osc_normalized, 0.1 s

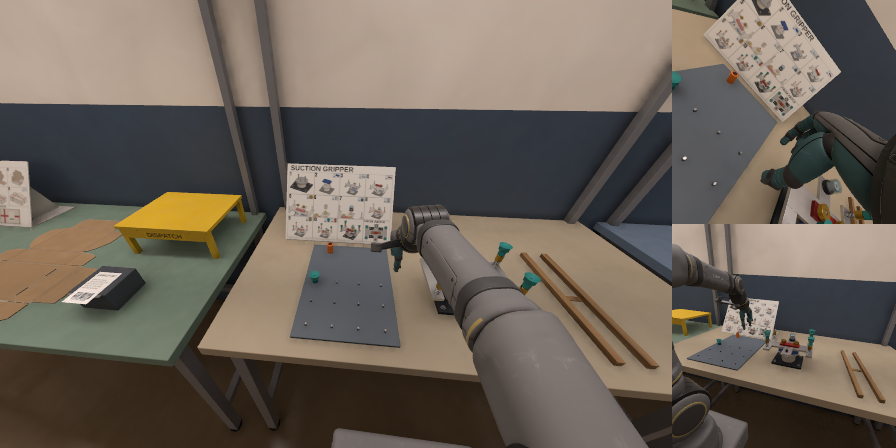R 460 63 164, 3 -2 -100, 100 2 3, 27, tips 12 12 105, 13 67 106, 5 37 62. Base. Camera 27 168 563, 82 9 -57, 11 -99 0

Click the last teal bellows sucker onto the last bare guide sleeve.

[0.030, 0.140, -0.048, 0.003, 0.003, -0.002, 0.33, 0.000, 0.000, 0.000, 0.000, 0.000, 0.000, 0.000, 0.000, 0.000, 0.000, 0.000, 0.000]
